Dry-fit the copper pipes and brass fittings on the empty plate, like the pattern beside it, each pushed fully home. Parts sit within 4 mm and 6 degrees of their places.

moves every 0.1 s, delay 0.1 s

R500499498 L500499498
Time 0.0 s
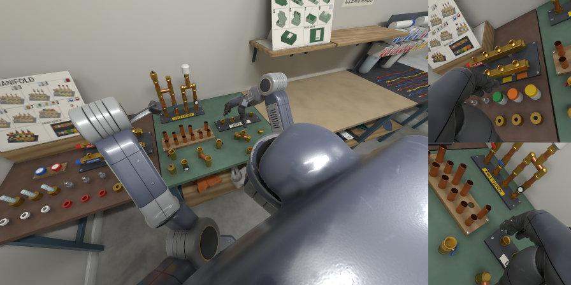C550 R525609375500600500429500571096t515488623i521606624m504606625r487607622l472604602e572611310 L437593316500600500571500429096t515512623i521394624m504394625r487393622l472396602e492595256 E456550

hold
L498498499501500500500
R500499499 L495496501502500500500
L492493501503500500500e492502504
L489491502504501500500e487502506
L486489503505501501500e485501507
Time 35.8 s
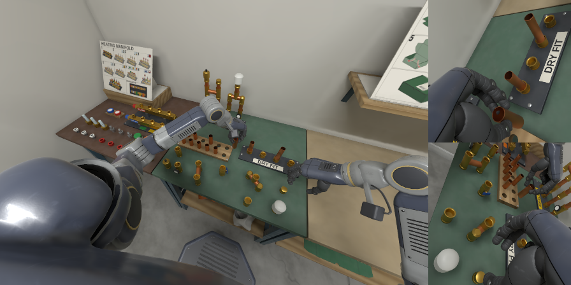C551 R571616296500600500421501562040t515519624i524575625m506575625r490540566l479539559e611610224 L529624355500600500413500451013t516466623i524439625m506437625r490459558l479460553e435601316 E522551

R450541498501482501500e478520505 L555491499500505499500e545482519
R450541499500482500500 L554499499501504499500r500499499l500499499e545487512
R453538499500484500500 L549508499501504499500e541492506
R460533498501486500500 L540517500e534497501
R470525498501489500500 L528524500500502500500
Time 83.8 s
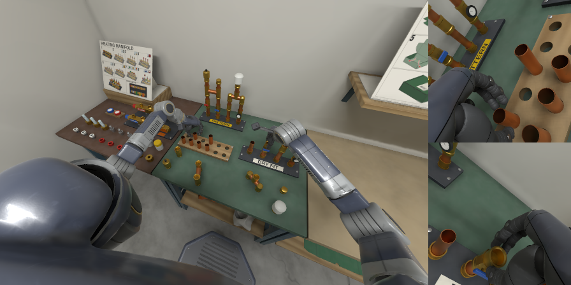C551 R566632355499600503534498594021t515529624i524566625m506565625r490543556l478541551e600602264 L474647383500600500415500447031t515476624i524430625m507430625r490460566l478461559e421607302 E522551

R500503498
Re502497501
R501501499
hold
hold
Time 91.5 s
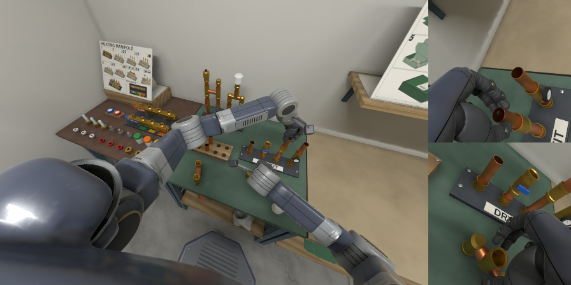C551 R548646319500600500549500587040t515519624i524575625m506575625r490540566l478540559e595616250 L581617349501600499409500459014t514468624i524439625m506438625r490457556l478458551e481583326 E522551

L499505499
hold
Lt501487496i499505498
Lt501485496i498506498m500508497
Lt501483494i498507497m500509496
Rt500504500i500497500m500496500 Lt501487496i499506498m500507497
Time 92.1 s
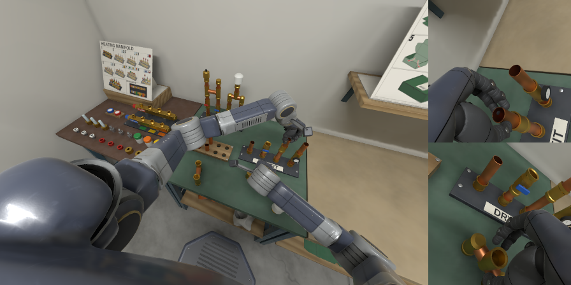C551 R548646319500600500549500587040t515519624i524575625m506575625r490540566l478540559e595616250 L581618349501600499409501459014t514467624i523439625m506438625r490457556l478458551e481584326 E522551

Rt500511500i500489500m500488500 Lt501496499i500502500m500503499
Rt500511500i500489500 Lt500501500i501499500m500499500
Rt500504500i499498500m500498500 Lt500502500i500498500m500498500
Rt501510498i499497499m500497498r500500498l501500498 Lt500503500i500496500m500496500
Rt501518495i499494498m500493496r500500497 Lt500504500i500495500m500496500
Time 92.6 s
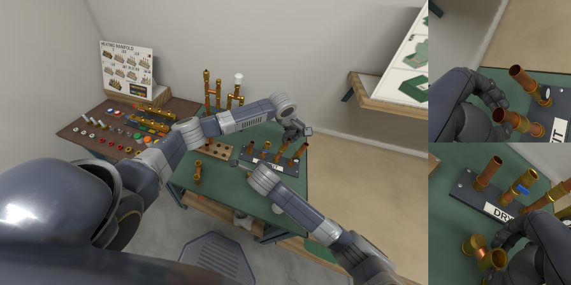C551 R548646319500600500549500587025t515527624i523567625m506567625r490540565l479539559e595616250 L581618349501600499409500459019t514470624i524437625m506436625r490457556l478458551e481584325 E522551

Rt501518494i499492497m500491496l501500497 Lt500511500i500489500m500489500r500502503l501502503
Rt501518494i499490497m500490496r500500497 Lm500491500r500502506l500501503
Rr500500497l500500498 Lr500501504l500501504
Rl500500498 Lt501503500r500500503l500501502
Rr500500497l500500498 L499498499r500500502l501503504
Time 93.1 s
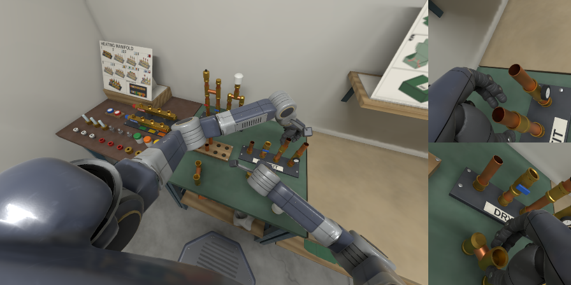C551 R548646319500600500549500587022t515529624i524566625m506566625r490540561l479540556e595616250 L581618349501600499409500459039t514480624i524426625m506425625r490459561l478459554e481584325 E522551

L499494499l501502503
Rr500501497l500501498 L499488499r500500502l501501503e500492503
L498482499r500500502
L496479499500501500500r500500502
Rr499501498l500501498 L489483500500503500500r500500502l500500501
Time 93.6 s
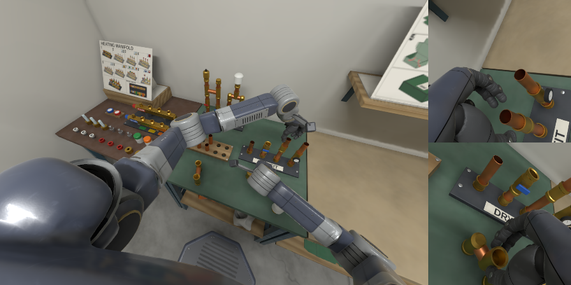C551 R548645319500600500549500587022t515529624i524566625m506566625r490541558l479541553e595616250 L581611349501600499409501459041t515481624i524426625m506425625r490459564l479461558e481580327 E522551

L479489501500505500500
L468495502500508500500r500501501
Rr500502499 L458498502500511500500
L449500503499513500500e458511503
L443500504500515500500e454511500
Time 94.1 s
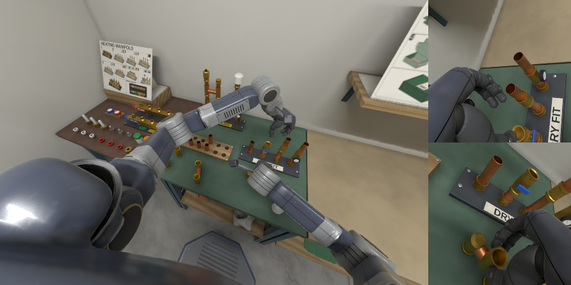C551 R548645319500600500549500587022t515529624i524566625m506566625r490543556l478541551e595616250 L561608350501600498403501476041t515481624i524426625m506425625r490460566l478462559e464584329 E522551

R499495499 L441500504500516500500e456512496
R500489499 L440500504500516501500e459510494
R501480500 L440500504500516501500e462509492
R503471502500498500500 L441500503500516501500e465508490
R510462506500495500500 L441499504500516501500e466505489
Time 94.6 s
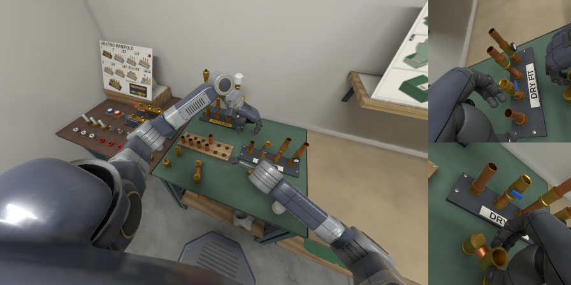C551 R548638319500600500548500588022t515529624i524566625m506566625r490543556l478541551e596614253 L529609352501600499400501506041t515481624i524426625m506425625r490460566l478462559e441591324 E522551

R520455511500491500500 L440500504499516501500e470503489
R529452516500487500500 L440501504499516501500e472502489
R536452520500484500500 L441503504500516501500e474500489
R540455523500482500500 L441510504500516501500e476502487
R543458525500480500500 L441518504500515501500e477502486
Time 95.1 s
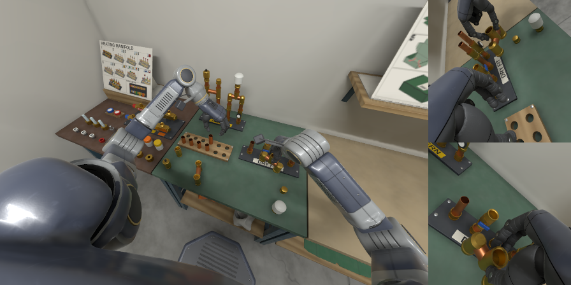C551 R565612330500600500524500597022t515529624i524566625m506566625r490543556l478541551e608600257 L496611354500600500406500535041t515481624i524426625m506425625r490460566l478462559e425592317 E522551

R544462526501479500500 L443526503500515501500e474496486
R544467526501480500500 L445532503500515500500e472489487
R538476523501483500500 L448537504500514500500e479493488
R530485518501486500500 L451539503500513501500e488500490
R521493511500490500500 L458536502500511501500e490496494
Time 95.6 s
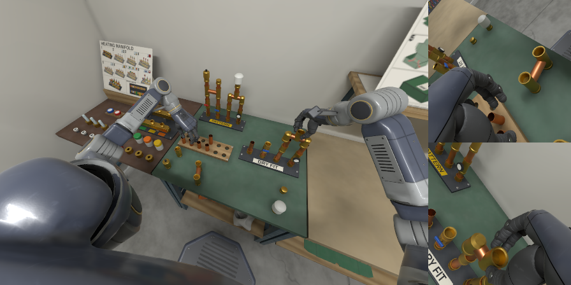C551 R586597344500600500490500599022t515529624i524566625m506566625r490543556l478541551e616587257 L466629356500600500419501559041t515481624i524426625m506425625r490460566l478462559e413591309 E522551

R513497506500494500500 L466529502500509500500e493494497
R505498502501497500500 L477519501501506500500e497497499
R501499499 L486511499501504501500
L494505499
hold
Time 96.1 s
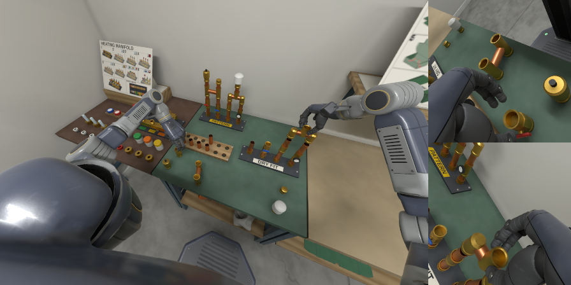C551 R590597346500600501484499599022t515529624i524566625m506566625r490543556l478541551e617586257 L454640357500600500426500567041t515481624i524426625m506425625r490460566l478462559e410590307 E522551

L501499499500500500500
hold
Rt502518495m499490497
hold
L501499498
hold
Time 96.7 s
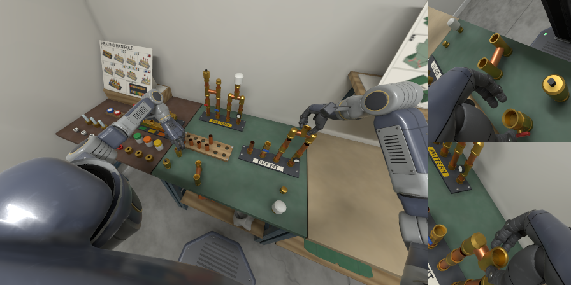C551 R590597346500600501484499599022t516529624i524566625m506566625r490543556l478541551e616586257 L454640357500600500426500567041t515481624i524426625m506425625r490460566l478462559e411590307 E522551

hold
hold
R500499498 L500500499
R500501498 L500502499
R500503499499499499500 L500504498
R500504499 L500505498
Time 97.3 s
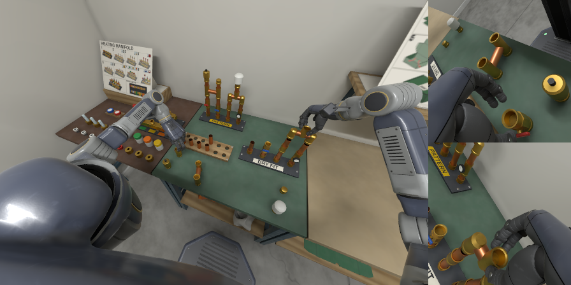C551 R590598345500600500484500599022t516529624i524566625m506566625r490543556l478541551e616587257 L454640357500600500426500567041t515481624i524426625m506425625r490460566l478462559e411590307 E522551

R500503499499499499500 L500505499
R500503498 L500505499
R500503498500499500500 L500505499
R500504499500499500500 L500505499
R500504499 L500505498
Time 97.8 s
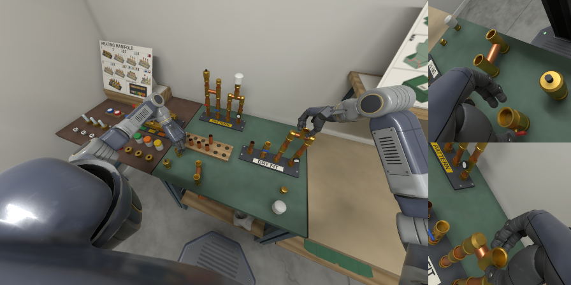C551 R590601345501600499482501598022t516529624i524566625m506566625r490543556l478541551e616588257 L454644357500600500426500567041t515481624i524426625m506425625r490460566l478462559e411592307 E522551

R500504499 L500505498
R500504498 L500504499
R500505498 L500504499
R500505499 L500503499
R500504499
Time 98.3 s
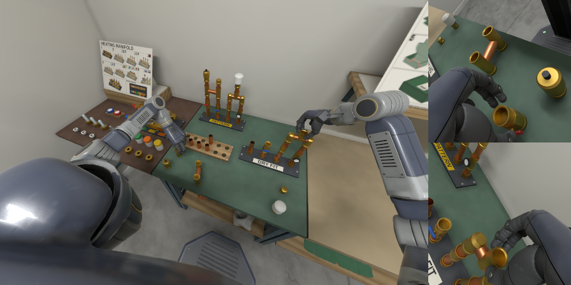C551 R590604345501600499482501598022t516529624i524566625m506566625r490543556l478541551e615590256 L454647357500600500426500567041t515481624i524426625m506425625r490460566l478462559e412593306 E522551

R500504499
R500504498
R500503498
hold
hold
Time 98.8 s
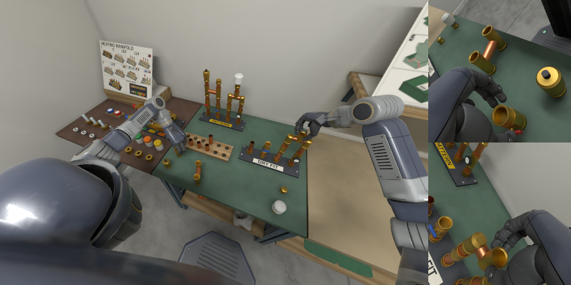C551 R590606346501600499482501598022t516529624i524566625m506566625r490543556l478541551e615591255 L454647357500600500426500567041t515481624i524426625m506425625r490460566l478462559e412593307 E522551

R500501499t500510497i499495499m500495498 Lt500492500i500507500m500508500
Rt500499500i500499500m500499500 Lt500489500i500510500m500512500
Rt500498500i500502500m500502500 Lt500489500i500510500
Rt500498500i500503500m500503500 Lt500497499i500501500m500501499
Rt500497500i500504500m500504500 Lt501491498i499502499m500502498r500499498l501499498
R501500499t500494500i500506500m500506500r500499502l500499501 Lt501484495i499505498m500506497r500500497
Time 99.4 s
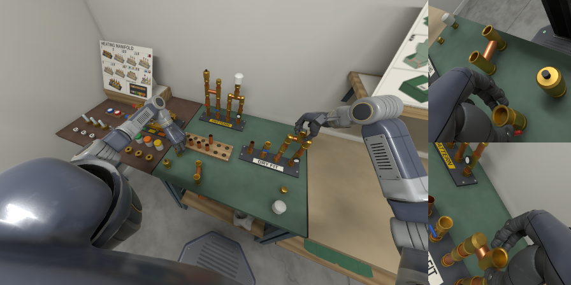C551 R590606346501600499482501598027t516526624i524568625m506567625r490543556l478541551e615591255 L454647357500600500426500567024t515473624i524434625m506434626r490460566l478462559e412593307 E522551

Ri500504500r500497503l501497503 Lt501483495i499507498m500508497l501499497
Rr500498506l501498505 Lt501487497m500508498r500500497
Rr500499504l500499503 Lt500490498i499506499m500506498r500500497l501500498
Rm501501500r500500503l500500502 Ll500500498
R500496499i500501500r500500502l500501503 L501498498r500500497l500500498
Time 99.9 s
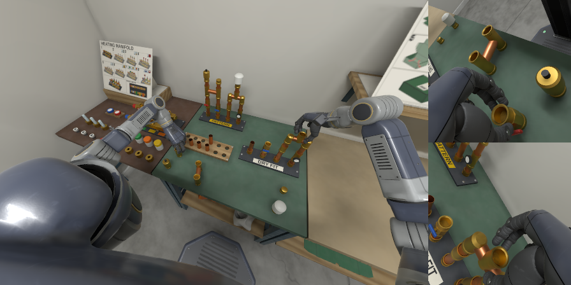C551 R590606346501600499482501598038t515520624i524573625m506573625r490541561l479539555e615591255 L454647357500600500426500567022t515471624i523434625m506434625r490460562l479460556e412593307 E522551

R500491499i500501501r500500502 L500496499l500500498
R500486498r500500502l500501503 L501492499500499500500
R500480496r500500502l500500502 L504487499500497500500t501489497r500499498l500499498
R500480491500499500500r500500502 L509482499500494500500
R500487483500498500500r500500502e506495493 L515478499500490500500t501488496r500499498e497495501
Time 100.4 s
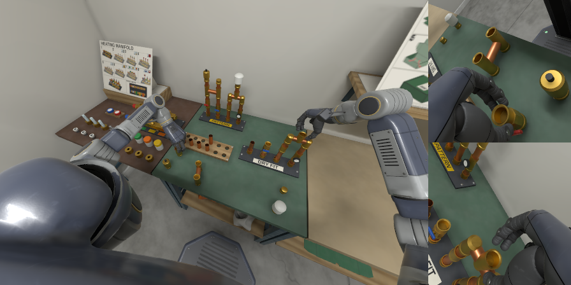C551 R590600345501600499482501598039t515520624i524574626m507574625r490541564l478540559e616588256 L455644357500600500425500566022t515471624i523434625m506434625r490460559l479460553e412592306 E522551

R500495472500497501500l501499500e507504483 L523475499500485500500t501486496i499507498m500507498r500499498l500499499
R501502461500496501500e506514473 L531474499500480500500t501484495i499508498
R501511456501496501500e503522466 L537474499500476500500t501483495m500508497r499499499l500499499
R500520455501496501500 L540474500500474500500t501482495i499510498m500510497r499498499
R500529461500496500500 L541475500500472500500
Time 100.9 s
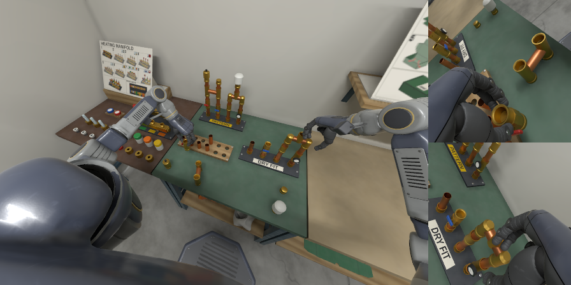C551 R590601327500600500475500597039t515520624i524574626m507574625r490540566l479539559e619597240 L471630358499600500406500534021t515471624i523434625m506434625r490458556l478458551e410592306 E522551

R500537471499497500500 L542477500501471499500
R500537482500498501500 L542481500501471499500
R500532492 L542486501500472500500e508497509
R500525497 L542491501500472500500t501483495i499508497m500508497e511495513
R500516499 L542495500500471499500e514497514
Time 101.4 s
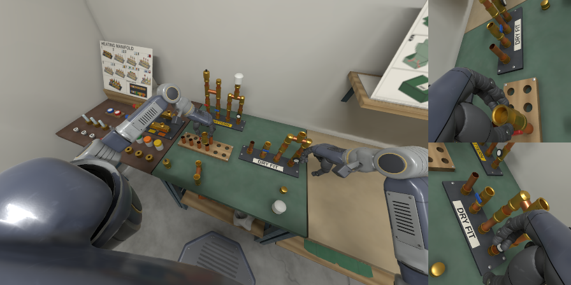C551 R590619316500600501471499596039t515520624i524574626m507574625r490540566l479539559e610611227 L495620359499600500402499480021t515471624i524435625m506435625r490457556l478458551e414592310 E522551

R500508499 L542498500500471499500t501485495
L542499500500471500500
R500500499 L542499500500471500500t501484495
L542499500500472500500t502482495
L542499500501471500500i498508498m500509497
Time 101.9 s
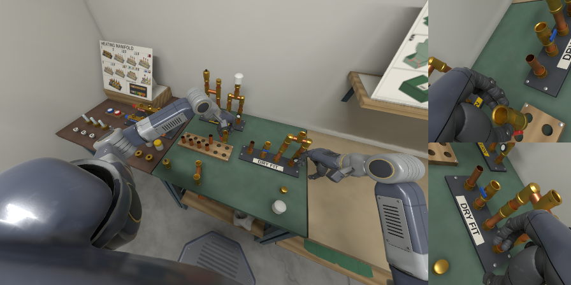C551 R590622316500600500471500596039t515520624i524574626m507574625r490540566l479539559e609612226 L516619360500600500423499436021t515471624i524435625m506435625r490457556l478458551e425590318 E522551

L542499501501471500500
L540498500500472499500t502482494e554491516
L538498500500473499500e554489512
L533499500501477500500e550489507
L526499500501482500500t501484495e542492502
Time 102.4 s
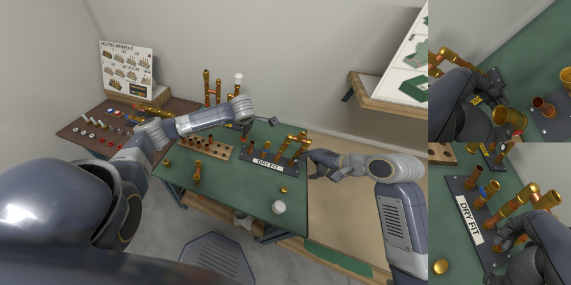C551 R590622316500600500471500596039t515520624i524574626m507574625r490540566l479539559e609612226 L541619361500600500471500404021t516471624i524434625m506434626r490457556l478458551e459585329 E522551

L518498500500486500500
L511499499500491500500
L505499499500496499500
L501499500
L499499500501500500500
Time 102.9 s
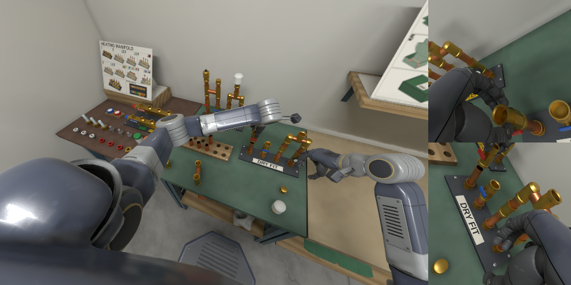C551 R590622316500600500471499596039t515520624i524574626m507574625r490540566l479539559e609612226 L549619361500600500489500401021t516471624i524434625m506434626r490457556l478458551e468584329 E522551

hold
L499498499500500500500
hold
hold
hold
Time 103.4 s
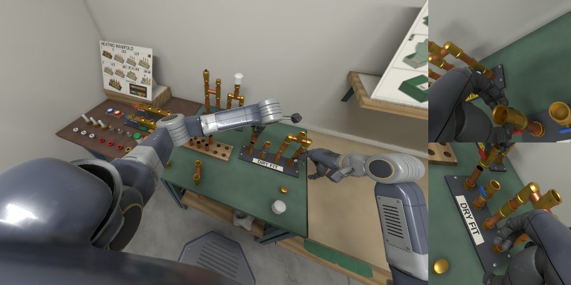C551 R590622316500600500471499596039t515520624i524574626m507574625r490540566l479539559e609612226 L549619361500600500489500401021t516471624i524434625m506434626r490457556l478458551e469584329 E522551

R498499500
hold
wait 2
L499500499
L499502499
L498503499501501501500
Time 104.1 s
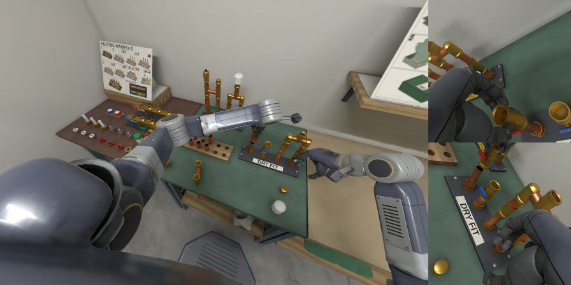C551 R590622316500600500471499596039t515520624i524574626m507574625r490540566l479539559e609612226 L549619361500600500489500401021t516471624i524434625m506434626r490457556l478458551e469584329 E522551

L498503499
L499504498
L499504498501500501500
L499503499t500485495m499509496
L499504499
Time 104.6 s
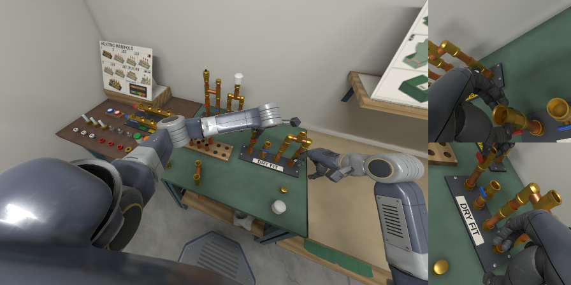C551 R590622316500600500471499596039t515520624i524574626m507574625r490540566l479539559e609612226 L549622361498600502488501401021t516471624i524434625m506434626r490457556l478458551e469585328 E522551

L499505499
L498505499t501483495
L498504500
L499504500
L499504499
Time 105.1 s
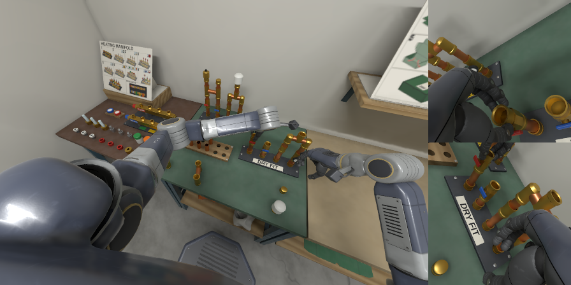C551 R590622316500600500471499596039t515520624i524574626m507574625r490540566l479539559e609612226 L549625361498600502488501401021t515471624i523435625m505435625r490457556l478458551e468587328 E522551

L499504499
L499505499
L499505499
L499503499
hold
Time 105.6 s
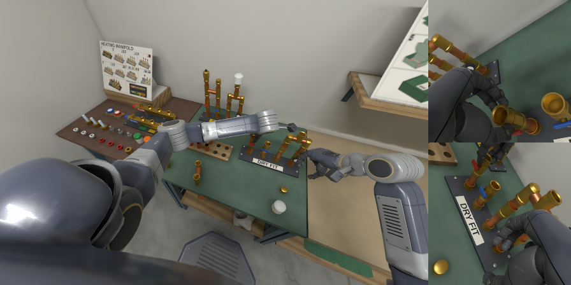C551 R590622316500600500471499596039t515520624i524574626m507574625r490540566l479539559e609612226 L549628361498600502488502401021t515471624i523435625m505435625r490457556l478458551e468588327 E522551

hold
Lt500491498i500505499m500504499
L499500500t500499500i500500501m500501500
Lt500502500i500498500m500498500
L499498499t500503500i499497500m500497500
L499494499t500503500i500496500m500496500
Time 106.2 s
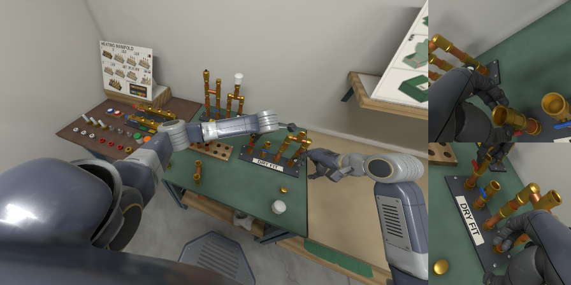C551 R590622316500600500471499596039t515520624i524574626m507574625r490540566l479539559e609612227 L549628361498600502488501401025t515473624i524433626m505434625r490457556l478458551e468588327 E522551

L499489499t500506500i500494500m500493500r500501502l500501501
L497483499r501504504l501503503e499490504
L494480500500501500500m501496500r500501505l500501504e496489505
L485484501500503500500t500502500r500501503l501501503e486495504
L475491502500504500500r500500506l501500506e475501502
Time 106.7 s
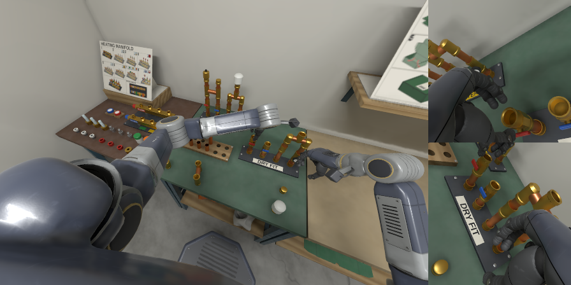C551 R590622316500600500471499596039t515520624i524574626m507574625r490540566l479539559e609612226 L547620361498600502487502401037t515479624i523427625m506426625r490459560l478460554e465585329 E522551

L463496503500505499500e461505500
L452499504499507499500r500501505
L444500505499509500500r500500502
R499499499 L441501506499509500500e440510483
L440506506499509500500e440510476
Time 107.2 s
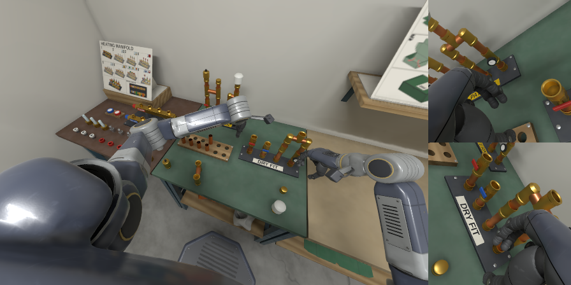C551 R590622316500600500471499596039t515520624i524574626m507574625r490540566l479539559e609612226 L523619363499600501474501403038t515480624i523427625m506426625r490460566l479461559e437589324 E522551

L440514505499510500500e443513468
L441523505499509500500e448517461
L443530506499508500500e456517457
L451532505500507500500e467514460
L461530503500506500500e477511467
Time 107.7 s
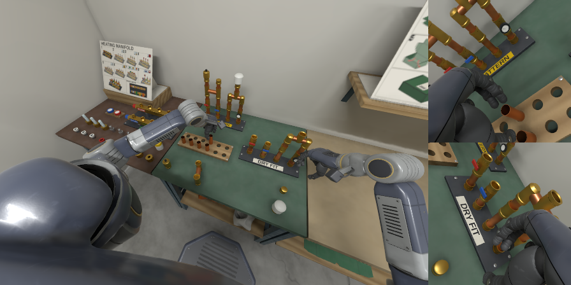C551 R590622316500600500471499596039t515520624i524574626m507574625r490540566l479539559e609612226 L494629366500600500459500409038t515480624i523427625m506426625r490460566l479461559e415596307 E522551

L474522502500504500500e487507479
L485513501500502500500
L493505500
hold
hold
